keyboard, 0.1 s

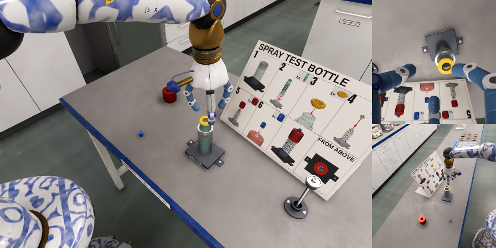R 44 383 432, 6 100 1, -2 -1 100, 58, tips 0 -37 147, 32 18 147, -32 18 147. Base. Camera 593, -3 71 71, 100 4 0

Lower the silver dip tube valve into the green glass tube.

> d7 r1 s22 i1 e2 l3
